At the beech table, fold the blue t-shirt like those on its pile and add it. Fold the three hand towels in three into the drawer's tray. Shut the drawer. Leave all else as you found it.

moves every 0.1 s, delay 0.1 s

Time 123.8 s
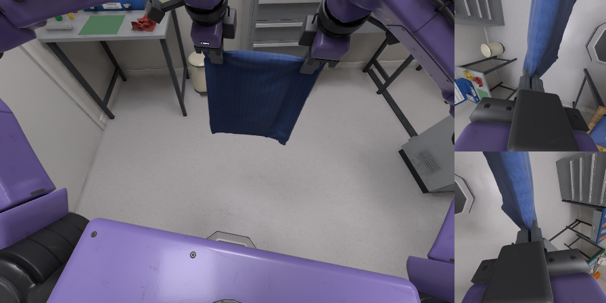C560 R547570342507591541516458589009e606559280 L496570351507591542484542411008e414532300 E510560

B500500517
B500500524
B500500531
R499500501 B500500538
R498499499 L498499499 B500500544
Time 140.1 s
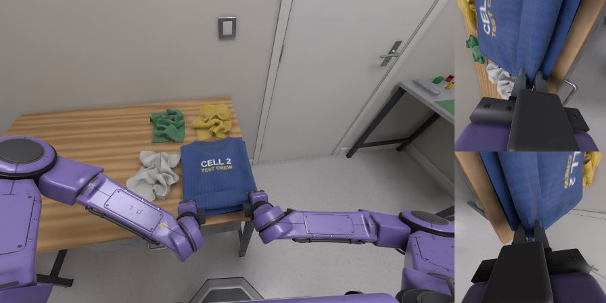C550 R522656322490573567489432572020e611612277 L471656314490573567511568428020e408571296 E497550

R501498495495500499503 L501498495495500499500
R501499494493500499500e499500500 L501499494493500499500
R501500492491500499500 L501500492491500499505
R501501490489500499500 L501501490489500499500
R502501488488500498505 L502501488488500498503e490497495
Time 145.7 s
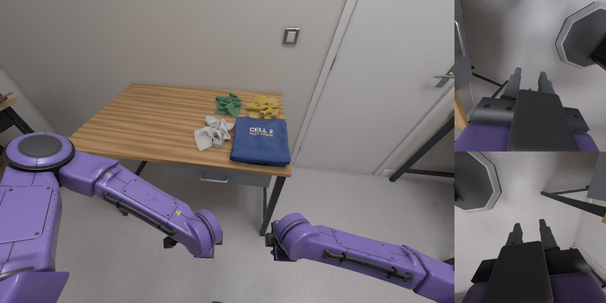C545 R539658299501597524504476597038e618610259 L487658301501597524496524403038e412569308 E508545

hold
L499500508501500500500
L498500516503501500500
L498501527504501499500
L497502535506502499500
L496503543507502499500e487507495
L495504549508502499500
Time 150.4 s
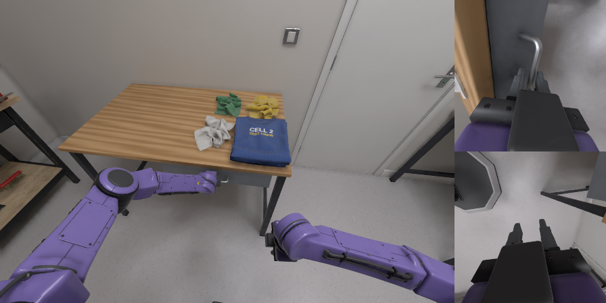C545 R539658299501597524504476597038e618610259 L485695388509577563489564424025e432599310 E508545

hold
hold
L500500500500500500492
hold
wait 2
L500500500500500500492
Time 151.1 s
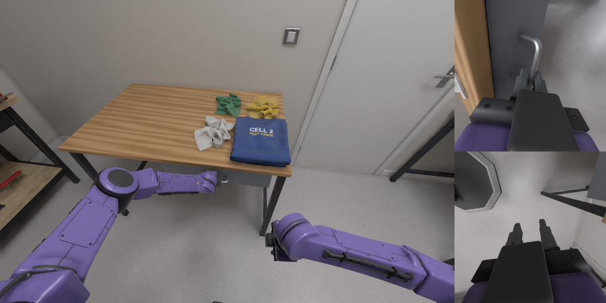C545 R539658299501597524504476597038e618610259 L485695388509577563489564424017e432599311 E508545

hold
hold
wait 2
L500499500501500500494
L500499500501500500494
L500499500501500500494
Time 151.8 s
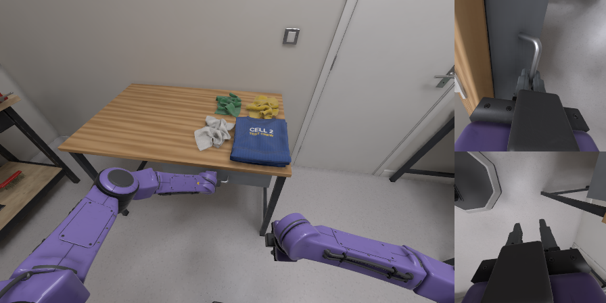C545 R539658299501597524504476597038e618610259 L485695388509577563489564424012e432599311 E508545

hold
hold
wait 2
L500499497
L499499493
L498500489
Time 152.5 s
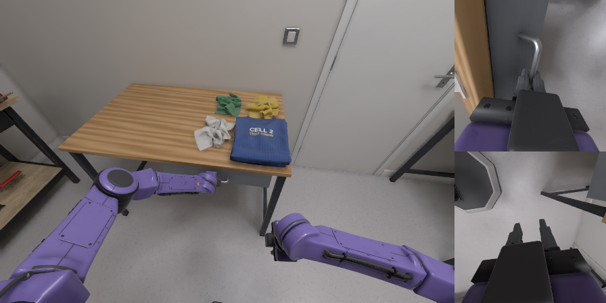C545 R539658299501597524504476597038e618610259 L485695388509577564489564424012e432599310 E508545

L498500484
L497499481e485500497
L497499478
L497499476
L496499474
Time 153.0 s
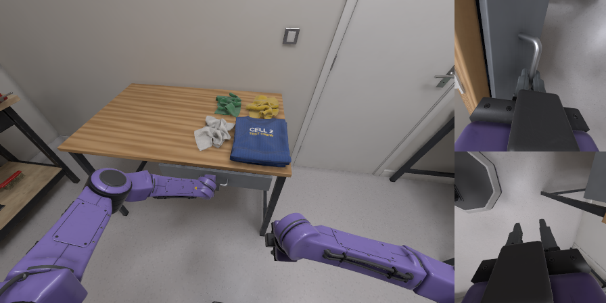C545 R539658299501597524504476597038e618610259 L484695383509576564489565425012e427599309 E508545

L496499471499501500500
L496499469
L495499468
L495499468
L495499468
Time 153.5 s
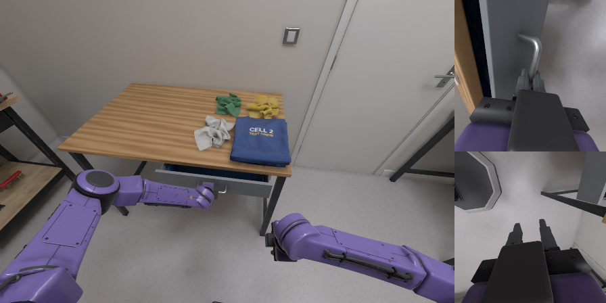C545 R539658299501597524504476597038e618610259 L482695371509576564489565425012e420598308 E508545

L495499468e483502493
L495499468
L495499467
L495499467
L495499467
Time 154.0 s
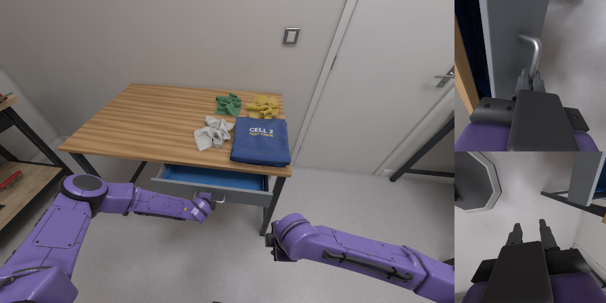C545 R539658299501597524504476597038e618610259 L480695359509576564489565425012e414599305 E508545

L495499468
L495499468
L495500469
L495499470
L496500472
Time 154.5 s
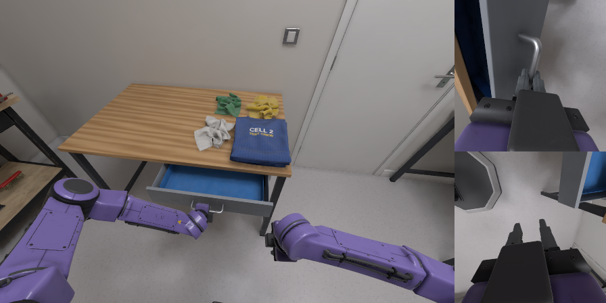C545 R539658299501597524504476597038e618610259 L478695347509576564489565425012e409600303 E508545

L496500475e491506493
L497499478
L497499480
L497499483
L498500486
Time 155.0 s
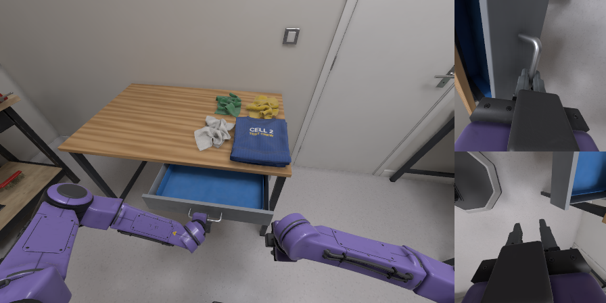C545 R539658299501597524504476597038e618610259 L477695337509576564489565424012e406602301 E508545

hold
L499500494
hold
hold
hold
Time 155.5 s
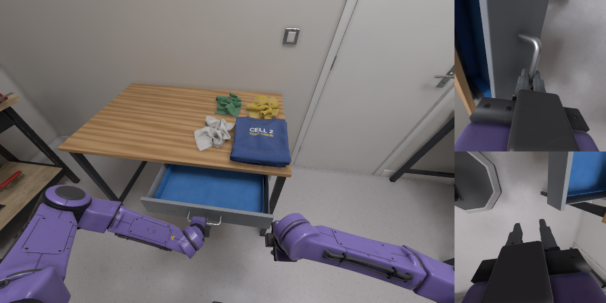C545 R539658299501597524504476597038e618610259 L477695335510576564489565424012e405602300 E508545

L499500496
L499500494499500500500
L498500490
L498500488498500500500
L498500486497500501500
L498500484
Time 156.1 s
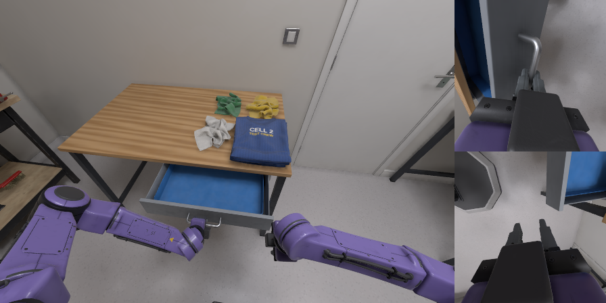C545 R539658299501597524504476597038e618610259 L476695332510577564489564424012e404602299 E508545

L497500482496500501500
L497500481
L497500480496500501500
L497500480496500501500
L497500480496500501500
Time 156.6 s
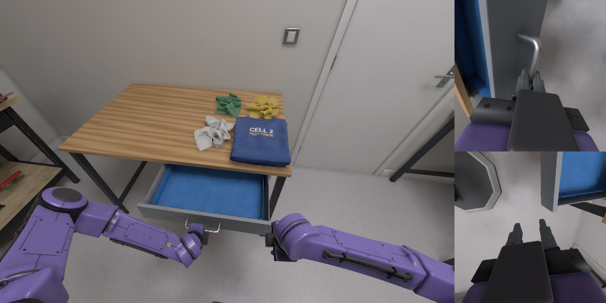C545 R539658299501597524504476597038e618610259 L475695326509579561489562422012e403602299 E508545

L497500480496500501500
L497500480496500501500
L497500480
L497500481496500501500
L497500482
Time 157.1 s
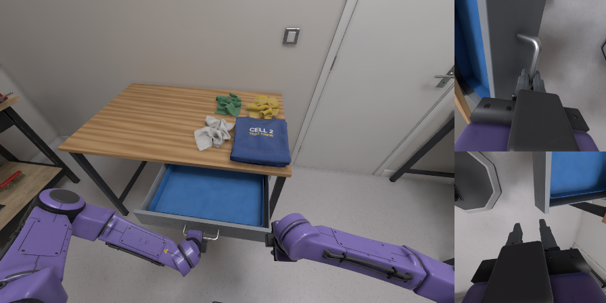C545 R539658299501597524504476597038e618610259 L474695320508581558488559420012e402603298 E508545

L498500484497500500500e495502496
L498500485497500500500e495503495
L498500487
L498500490
L499500493498500500500
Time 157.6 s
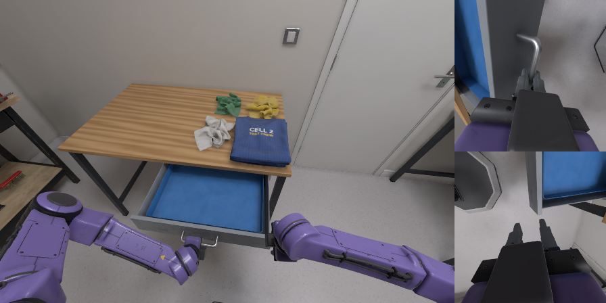C545 R539658299501597524504476597038e618610259 L473696313508583555488556418012e400604296 E508545

hold
hold
hold
hold
L499500493498500500500
L498500489497500501500
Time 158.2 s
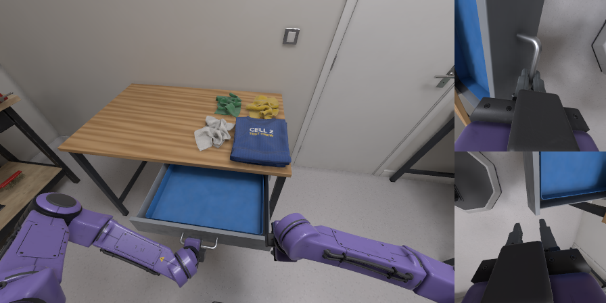C545 R539658299501597524504476597038e618610259 L473696312508583555488555417012e400604296 E508545

L498500488
hold
hold
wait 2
L499500493497500500500
L498500489
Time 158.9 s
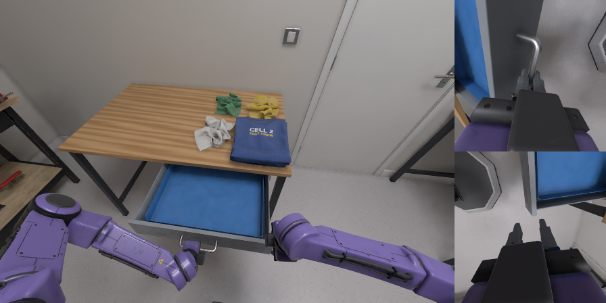C545 R539658299501597524504476597038e618610259 L473696309508584553488554416012e400604296 E508545

L498500488496500500500
hold
hold
L500500498499500500500
hold
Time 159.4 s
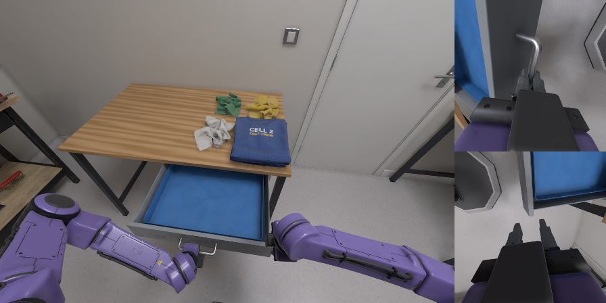C545 R539658299501597524504476597038e618610259 L472696306507586551488551415012e399604295 E508545

hold
hold
L499500493498500500500
L498500489497500501500
L498500488
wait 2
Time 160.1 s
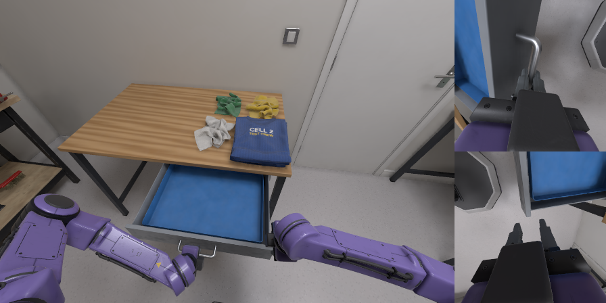C545 R539658299501597524504476597038e618610259 L472696304507587549488550414012e399604295 E508545

hold
hold
L499500493498500500500
L498500488497501500500
L498500488
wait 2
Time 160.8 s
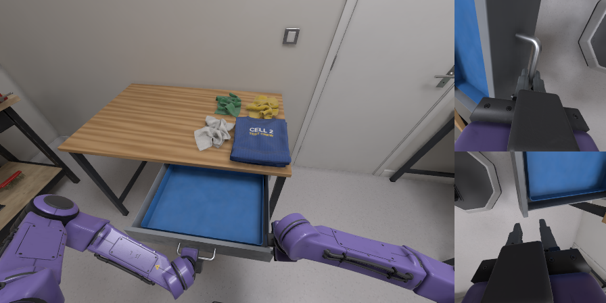C545 R539658299501597524504476597038e618610259 L472696301507588548487548413012e398604295 E508545

hold
L499500492497500501500
L498500487
L498500486496500501500
hold
hold
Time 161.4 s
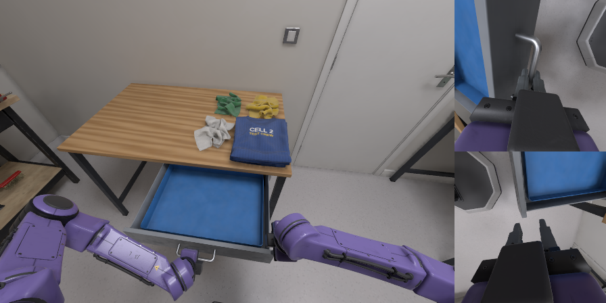C546 R539658298501597524504476597038e618610258 L471696300507588546487547413012e398604293 E508545

hold
L499500492
L500500496
L500500499
L500500501498500501510
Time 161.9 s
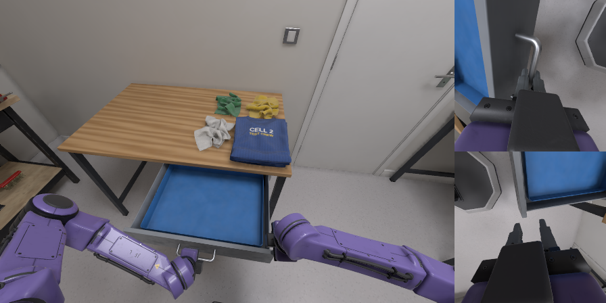C545 R539658299501597524504476597038e618610259 L472696300507589545487546412012e398604295 E508545

L500500501499500500504
hold
L500500502500500500500
L500500501500500500516
L501500501
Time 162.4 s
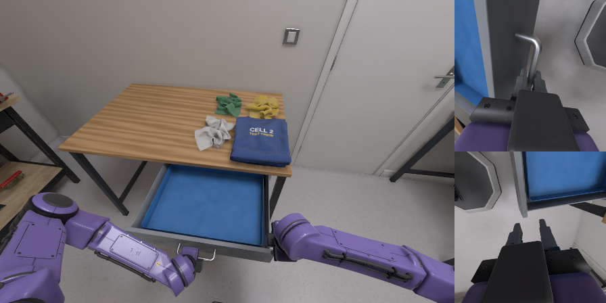C545 R539658299501597524504476597038e618610259 L472696301507589544487545411016e399603295 E508545

L500500500
Le499502498
L500500500
hold
hold
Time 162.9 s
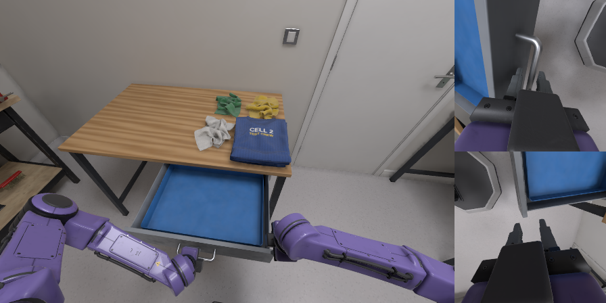C545 R539658299501597524504476597038e618610259 L472696301507589544487545412032e398603295 E508545

hold
R500498501 L499499498499500501500
R500497502499501500500 L499498496498500501500
R500494504 L499496494497500501500
R500493505498502500500 L499494493496500500500
R500492506498502500500 L499492492495500500500
R500491507498503500500 L499490492494500501500
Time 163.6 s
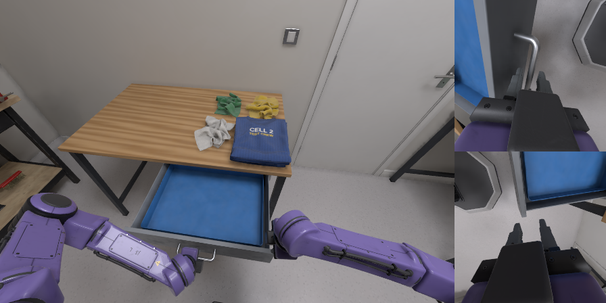C545 R539657300501597523505477597038e618609260 L471695300506591542487542410032e398603295 E508545

R500490508498503500500 L499487492494500501500
R500489510498503500500 L499484494493500501500
R500488513497503500500 L500481495492500501500
R500487515497504500500 L500478497491500501503
R500487517497504501500e494494511 L501473500490500502500e493482500
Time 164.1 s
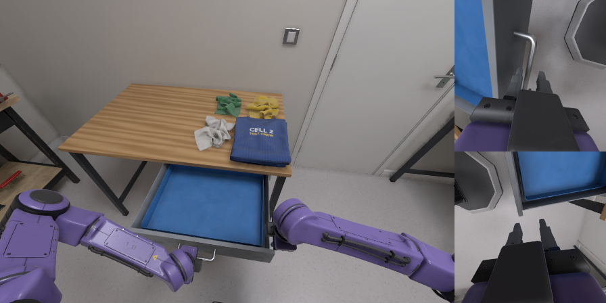C545 R539653304502598520509479598038e616607264 L471689297505594534486534407032e396598295 E508545

R501487517497504501503e494495510 L502467503490500502500
R501488518497503501500e494495510 L504461508489500502500
R501489519497503500500e494494511 L507458511489500501505
R501489521497502500500e492494512 L508457515488500501500
R501489522497501500500 L509459517489500502500
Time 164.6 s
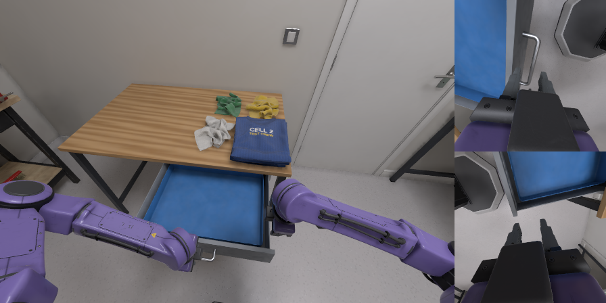C545 R539648310502599516513484598041e614604269 L472678298503598522486522403040e393590296 E508545

R500490523497500500500 L509463519491500502500
R501490524497500501503 L509467521493500501500
R501490525497500501500 L510471524
R502490526e490496511 L510473527497500500504
R501491527498500500500e489496512 L510474531498500501500
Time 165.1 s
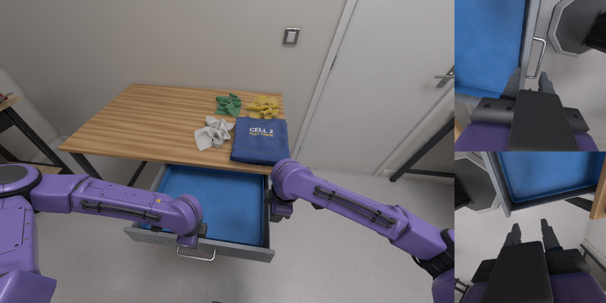C545 R539643320502599511515489598044e611602273 L475661306502600508485508401040e395580298 E508545

R502491529498500500500e488497512 L511475536498500501500
R502491531497499500500e487496513 L512476540
R502491532497499501503e485495514 L513477543498500500500
R502492533e484496514 L513478547
R502492534498500501500e483495514 L514479550498499500503
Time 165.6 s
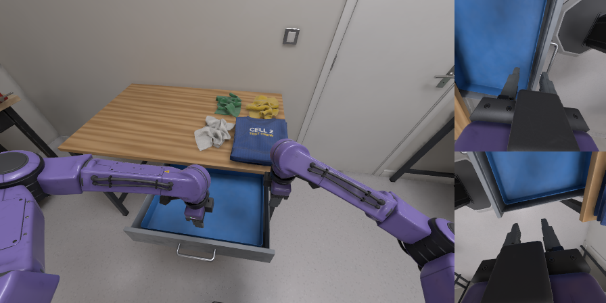C545 R540640332501600507514493599047e606600279 L480652320500600505485505401044e400575302 E508545

R502493535498500500500e480495515 L514480554e524496513
R502492537498500500500e478494516 L515482557498499500500e528498515
R503494536498500500500e478494515 L515484557e530500514
R502495534498500500503e478495514 L514487556499500500500e532501514
R502495532498500500500e478495513 L513489553499500500500e532502513
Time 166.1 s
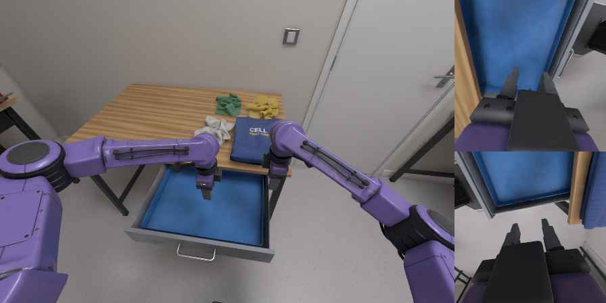C545 R541637346501600503514497599047e598598285 L486644341500600502486502401047e410573307 E508545

R502495529 L512492550499500500503e534503512
R502496526499500500500 L511494545e532504510
R502497524 L510495540e530504508
R502498520499500500500 L508497534e526505506
R501498516 L506498528
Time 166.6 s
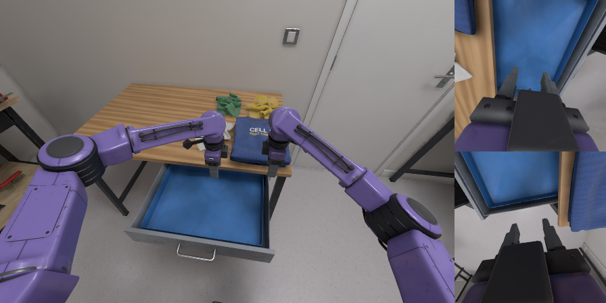C545 R542635357500600500514500599050e589595290 L491640361500600500486500401050e424574312 E508545

R501498511 L504499519
L502500510500500500500
hold
hold
hold
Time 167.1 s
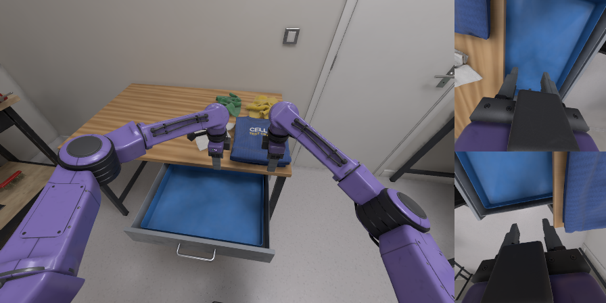C545 R542635362500600500514500599050e585594291 L492640369500600500486500401050e430575313 E508545

hold
B500500502
B500500510
B500500523
R498500500 L498499500 B500500536
B500500547
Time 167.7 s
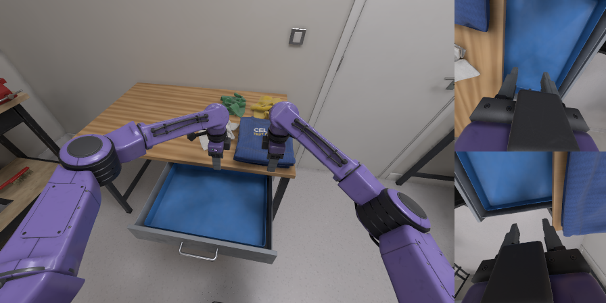C545 R542635362500600500514500599050e586594290 L492640369500600500486500401050e431575314 E508545

R497500500 L497500500 B500500557
B500500566
R499499500 L499500499 B500500573
L499500499500499500500 B500500578
R498499500 B500500582
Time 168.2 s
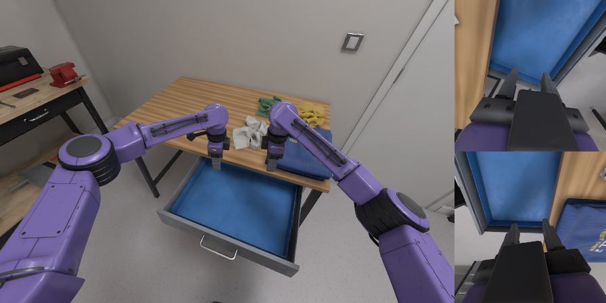C545 R542635362500600500514500599050e585594291 L492640369500600500486500401050e430575313 E508545

L499499500 B500500584
L499499500 B500500585
B500500583
B500500579
B499500572
